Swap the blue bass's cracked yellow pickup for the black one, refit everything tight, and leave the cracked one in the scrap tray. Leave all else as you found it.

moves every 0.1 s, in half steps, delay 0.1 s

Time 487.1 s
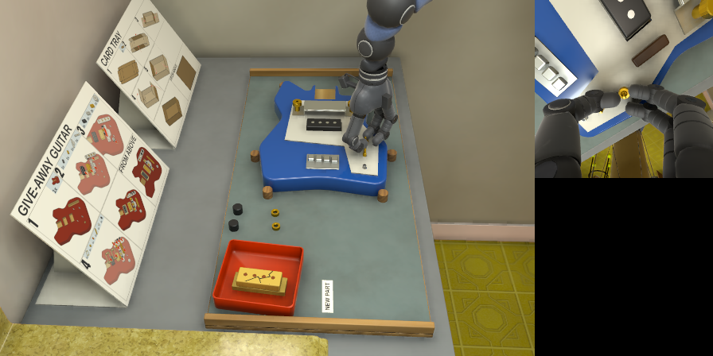C542 R546712518500600500571500571008t500483659i515515660m485512660e635590569

R502498498500500500500m500495500
Rt500502499i500498499m500500499
R500498496500502500500t500506497i500496498m500499498
R500498496500510500500m500499498
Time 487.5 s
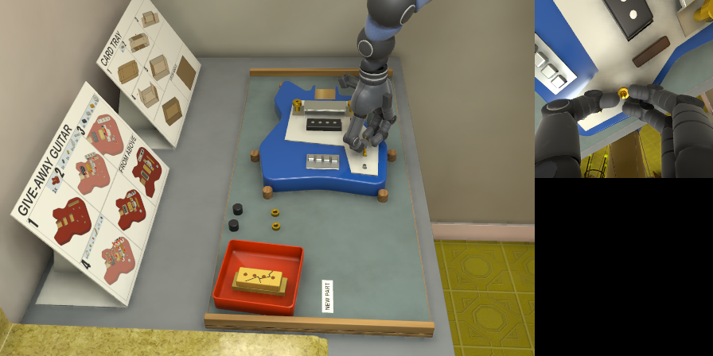C542 R546712518500600500571500571007t500483659i515515660m485509660e635590569

R500498496500520500500t500506497i500494498m500497499
R500498496500538500500t500506497i500493497e498506502
R498498496500552500500t500507497m500498499
R498498496502560500500t500508496i500492496m500498499
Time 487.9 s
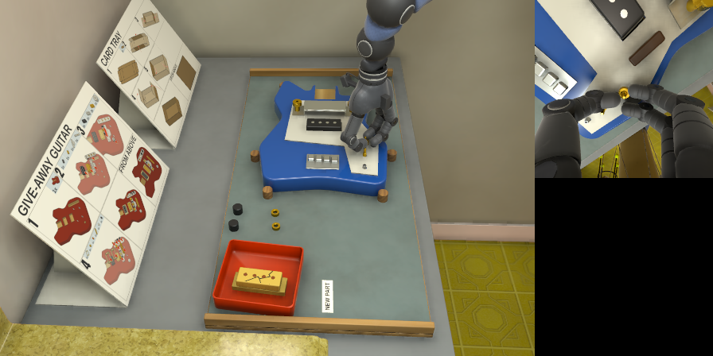C542 R546712518500600500584500554005t500484659i515515661m485506658e634591570

R498498496502560500500i500491496m500498499
R498498496500560500500e498512504
R498498496500560500500t500509495i500490495m500498499
R498498498500560500500
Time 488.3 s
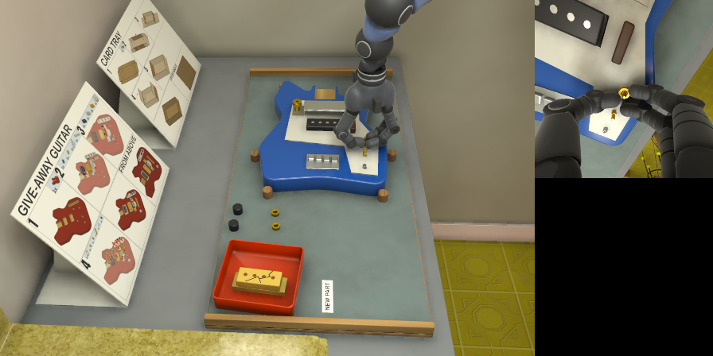C542 R545712517500600500599500511004t500484659i515515661m485504657e634593570

R498498498500560500500
R498498498502560500500e496510502
R498498498502556500500
R500498498500534500500
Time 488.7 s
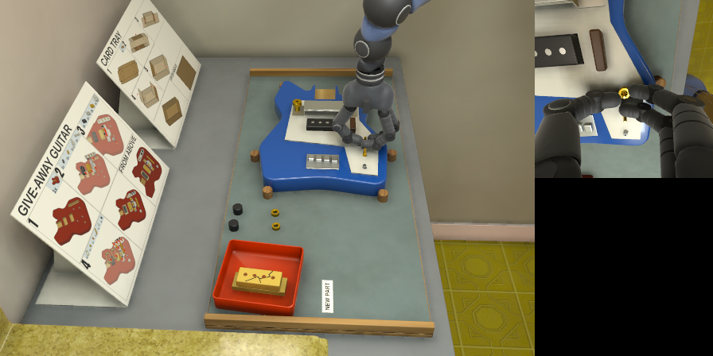C542 R544712517500600500593501462003t500484659i515515661m485503657e633595571

hold
hold
Rt500507496i500491496m500499500
R502500496500494500500t500502499i500497499
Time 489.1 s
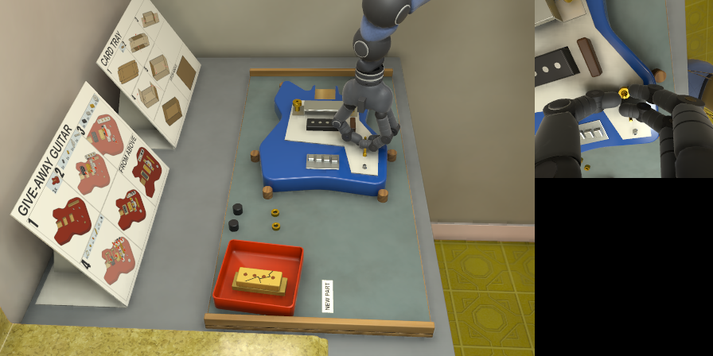C542 R544712517500600500590500457003t500484659i515515661m485503657e633595571

R502500496500484500500t500499500i500501500m500501500
R502500496500472500500t500498500i500502500m500503500
R504498496500446500500t500496500i500504500m500505500e502492498
R506498496500420500500t500495500i500505500m500505500
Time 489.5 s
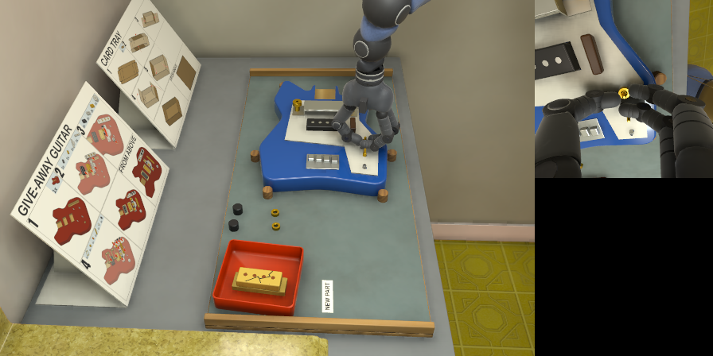C542 R544712517500600500596500472005t500483659i515516661m485504656e633594570

R508496498500410502500i500505500m500511502e508488498
R508496500500408502500t500499500i500501500m500511503e508490498
R506496500500410500500m500509503e504492498
R504496500500414500500t500507500i500495499m500498502
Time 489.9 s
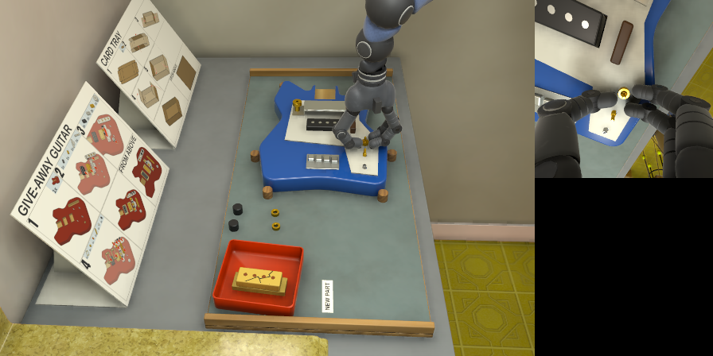C542 R546712517500600500589500546017t500479659i515520661m485516659e634591570

R504498500500440500500t500507500i500494499m500496501
R504498498500468500500
R502498498500488500500t500500499i500495500m500495500
Rt500499499i500500501m500495500
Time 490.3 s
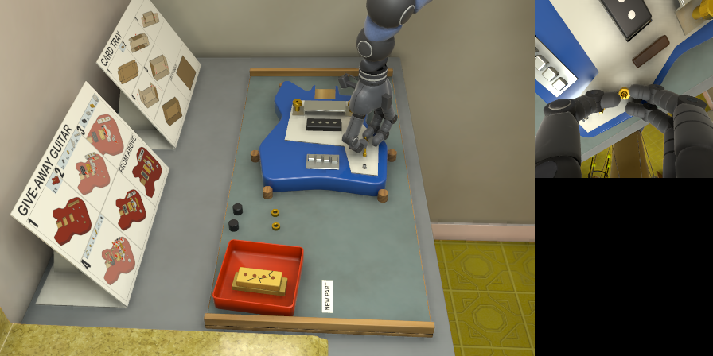C542 R546712518500600500571500570008t500484660i515516660m485513660e634590569

R502498498500500500500m500495500
Rt500502499i500499499m500500499
R502498496500502500500t500505497i500496497m500499498
R502498496500510500500t500505498i500496498
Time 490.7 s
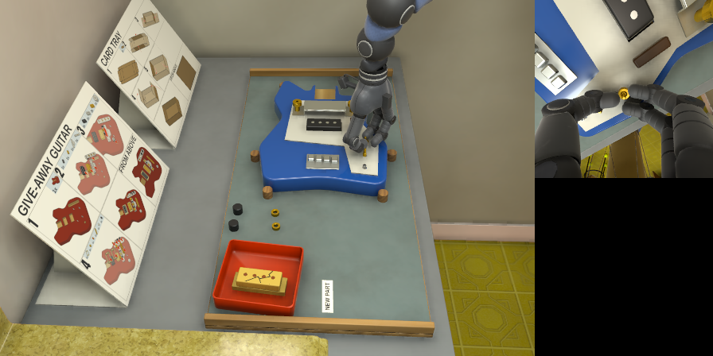C542 R546712518500600500571500571007t500483659i515515660m485509660e635591570

R500496496500522500500e500502502
R500496496500538500500t500506497i500495498m500499499
R500498496500552500500
R500498496502558500500t500506496i500494497m500498499e498512504
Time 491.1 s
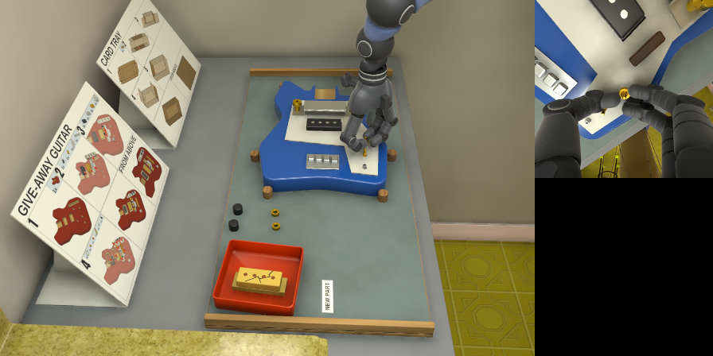C542 R545712518500600500587501549006t500484659i515515660m485508658e634592570

R498498496502560500500t500507495i500493496
R498498496500562500500t500508495i500492496m500497499
R498496496500562500500e498510504
R500496496500560500500t500510495i500490496m500497499
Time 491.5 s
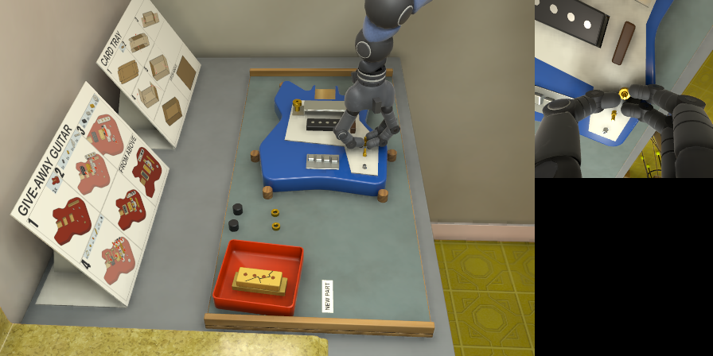C542 R545712517499600500599501512004t500484659i515516660m485506657e634593570

R498498496502560500500
R498498498502560498500
R498498498500556500500e498510502
R500498496500536500500
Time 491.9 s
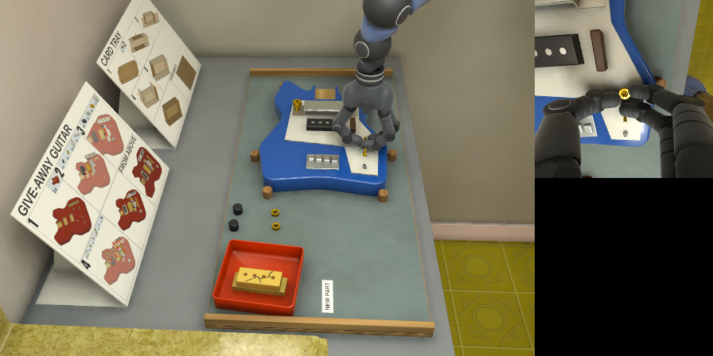C542 R544712518500600500595500468003t500484659i515516661m485503656e633595571

hold
R502498496
hold
R502496498
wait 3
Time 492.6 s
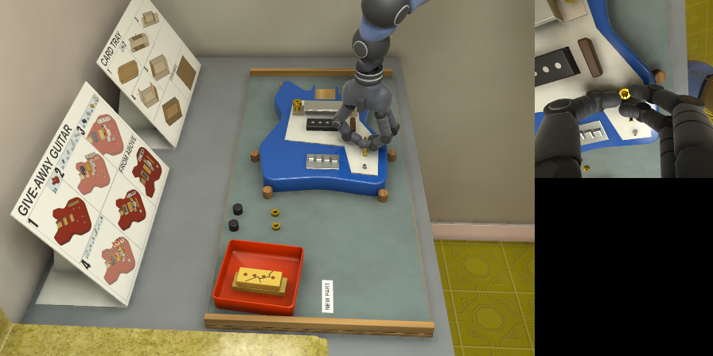C542 R544712518500600500591500458003t500485659i515516661m485503656e633595570

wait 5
R502498496500498500500t500504498i500495498
R502498494500496500500t500499500i500500501
R504498494500486500500t500498500i500502500m500502500
R504498494500472500500t500497500i500504500m500503500
R504498496500446502500t500496500i500505500m500505500
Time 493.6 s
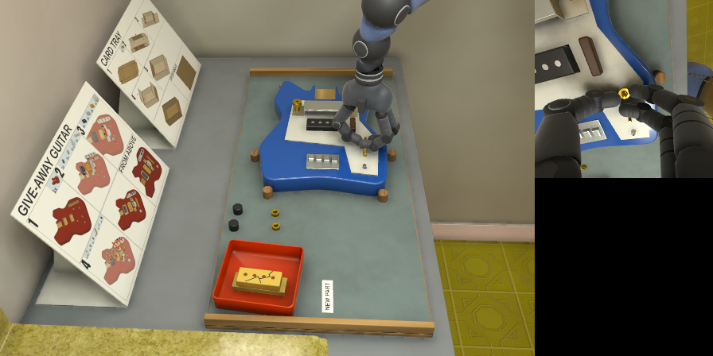C542 R544712517500600500594500465005t500483659i515516661m485504656e633594570

R506498498500422502500t500495500i500505500m500511502e508492500
R508496500500412500500t500497499i500501499m500511502
R506496498500410500500t500499499m500510503
R506498498498410500500t500501499e506492498
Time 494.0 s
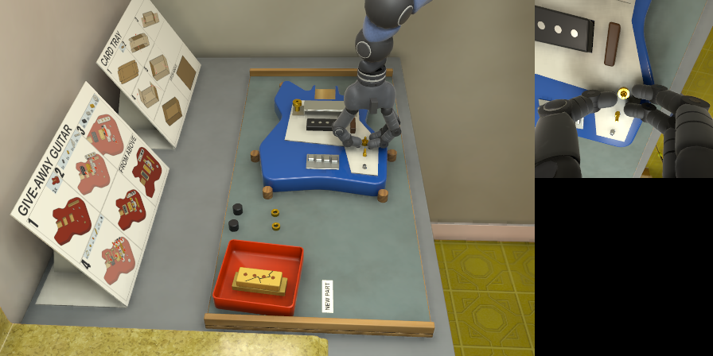C542 R545712517500600500595500531017t500478659i515520661m485516658e634592570

R506498500498416500500t500507500i500495500m500497502
R504496500500440502500i500494500m500496501
R502496500500468502500
R502496498500486500500t500499500i500494500m500495500
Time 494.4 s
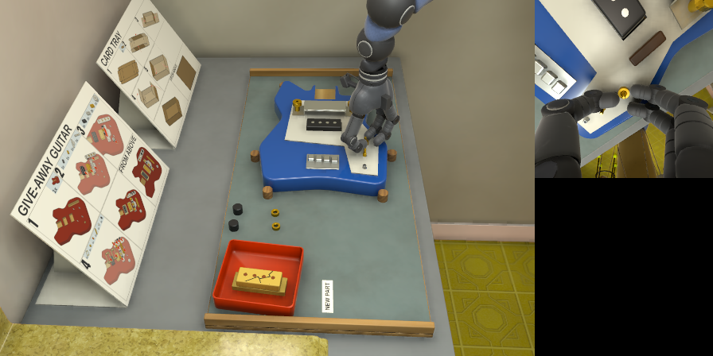C542 R546712518499600500573501568010t500483659i515516661m485514660e635591570

R502498498i500499499m500495500
Rm500495500
Rt500501499i500498499m500500499
R500498496500502500500t500504498i500496499m500499499
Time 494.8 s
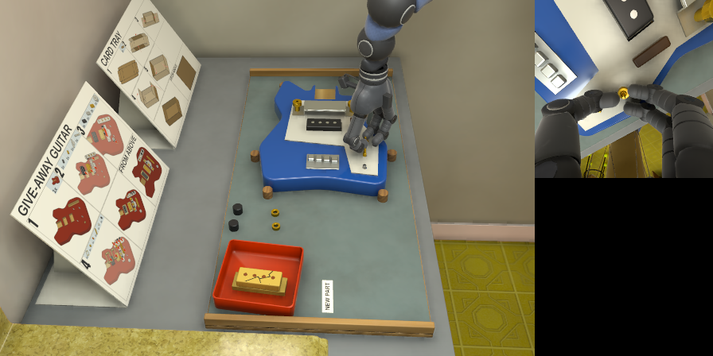C542 R546712518500600500570500571007t500482659i515515660m485509660e635591570

R500498496500510500500
R500498496500522500500m500499499
R500498496502538500500t500504498i500494498m500498499e498504502
R498498496502552500500
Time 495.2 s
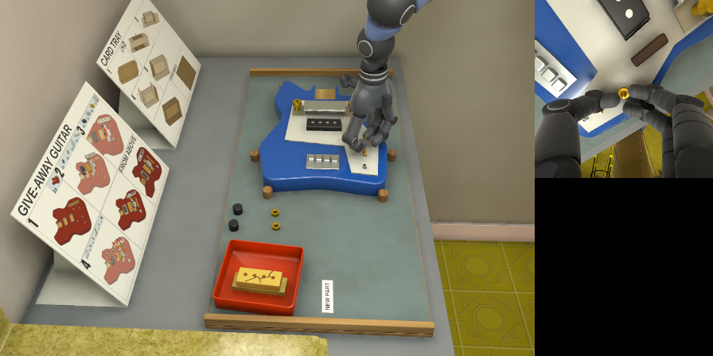C542 R546712518500600500581500558006t500483659i515515661m485509659e635591570

R498498496500560500500t500505497i500494497m500498499
R498498496500560500500t500506497i500493496m500498499e498512504
R498498496500560500500
R496498496500560500500t500507497i500492496m500498499
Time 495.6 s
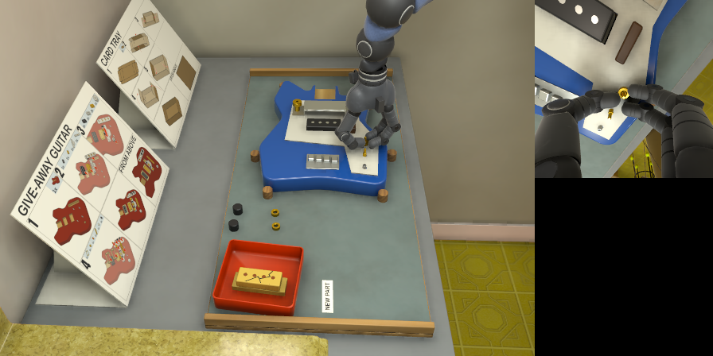C542 R545712517499600500598501517005t500483659i515515661m485507658e634593570

R496498496500560500500
R498498498502560498500e494508502
R498498498502560500500t500508496i500490495m500498499
R498498498500556500500
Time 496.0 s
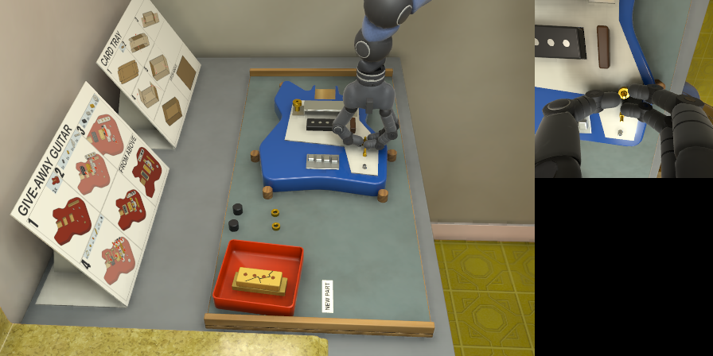C542 R544712517500600500596500472004t500484659i515515661m485505657e633594570

R500498498500534500500
Rt500509495i500489495m500498500
hold
R502498496500500500500
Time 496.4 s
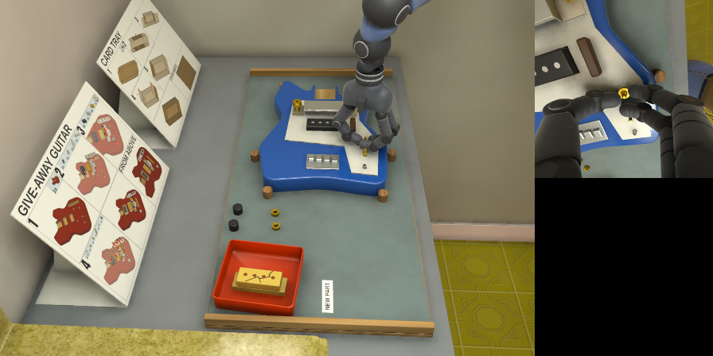C542 R544712517500600500591500457003t500484659i515515661m485504657e633595571

hold
hold
hold
R502496498500500500500
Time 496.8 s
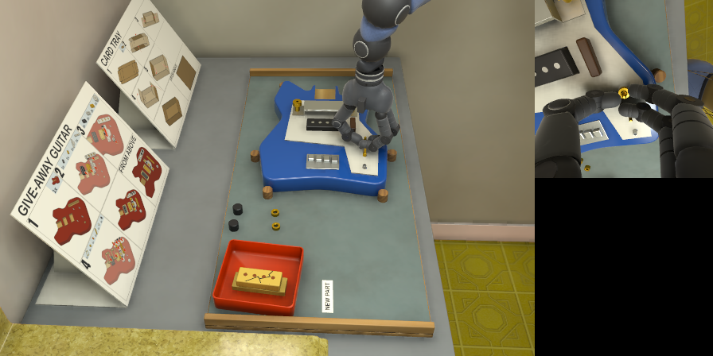C542 R544712517500600500590500457003t500484659i515515661m485503657e633595571

hold
hold
hold
R502496498500500500500
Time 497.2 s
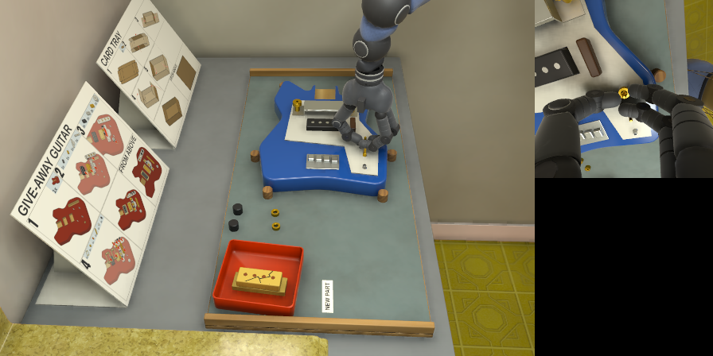C542 R544712517500600500590500457002t500484659i515515662m485503657e633596571

hold
hold
hold
R502498496500496500500t500506497i500492496
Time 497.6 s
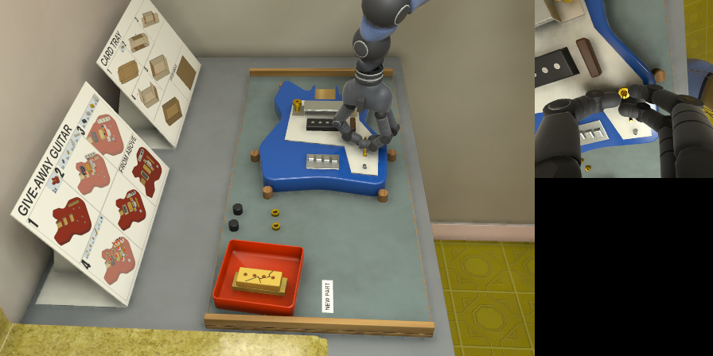C542 R544712517500600500590500456002t500484659i515515662m485503657e633596571

R502500496502492500500t500502499i500497499
R502500496502484500500t500499500i500501500m500501500
R502500496500472500500t500497500i500503500m500503500
R504498496498446500500t500496500i500504500m500504500
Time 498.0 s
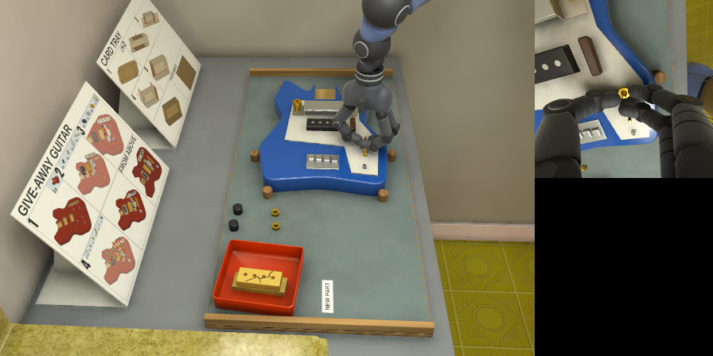C542 R544712517500600500593500464003t500483659i515515661m485503657e633595571

R506498498500420502500t500495500i500505500m500506500e508492500
R508498498500410502500t500497500i500504499m500512502
R508496498500410500500i500502499m500512502
R506496500498410500500i500500499m500509502e506492498
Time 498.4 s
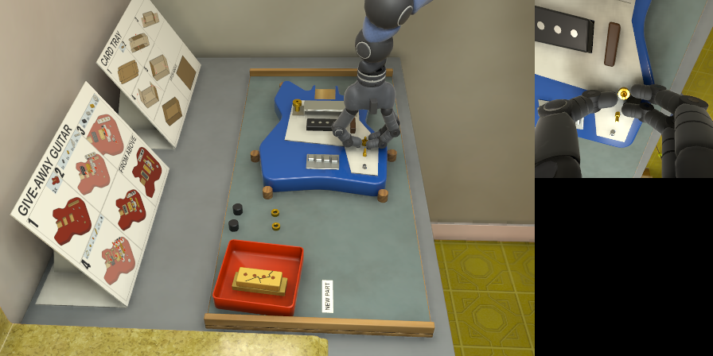C542 R545712517500600500595500530016t500479659i515520661m485514658e634593570

R504496500498414500500t500507500i500495500m500497502
R504496500500438500500i500495500m500497502
R504496498500468502500i500495500m500496501
R502498498500488500500t500500499i500494500m500495500
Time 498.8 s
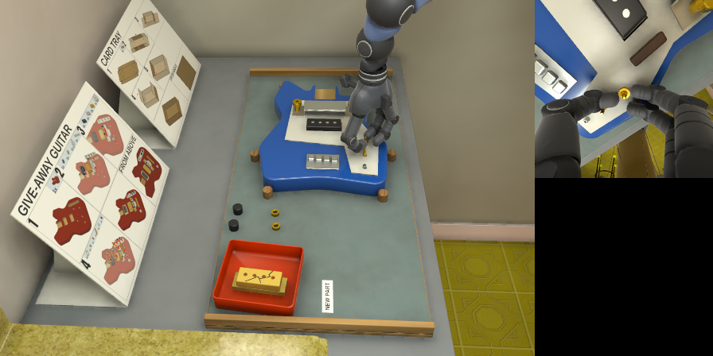C542 R546712518500600500571501570009t500484660i515516661m485514660e635591570

Ri500499500m500494500
hold
Rt500502499i500498499m500499499
Rt500506497i500495497m500498497
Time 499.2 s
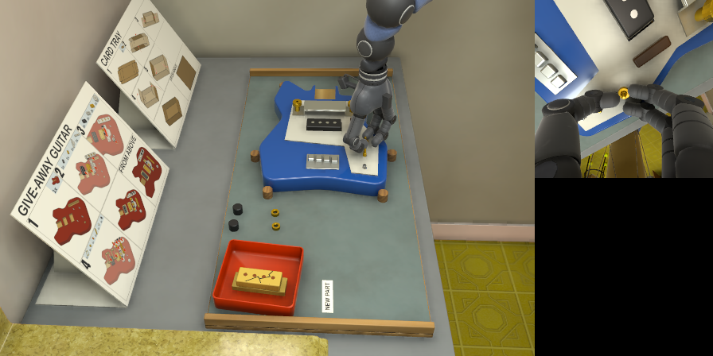C542 R546712518500600500571500571007t500483659i515515661m485508660e635591570

Rt500508496i500493497m500497497
Rt500507497m500498498
R502496498500506500500t500504498i500495498m500501500
R502498498500514500500
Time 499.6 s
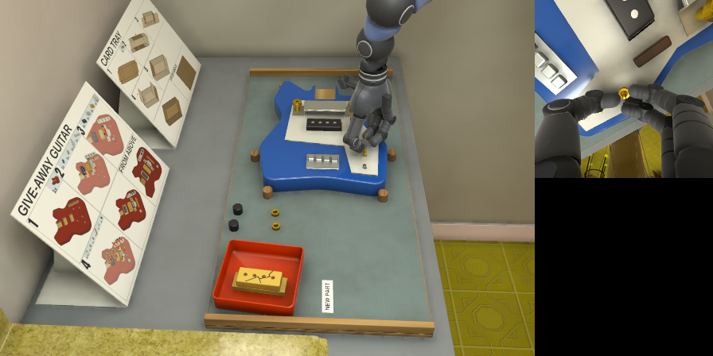C542 R546712518500600500571500570005t500484659i515515661m485506658e635592570

R500498498500528500500m500501501e500504502
R500498496502546500500t500505497i500494497
R498498496502558500500t500506496i500493496m500498499
R498498496500562500500t500507496
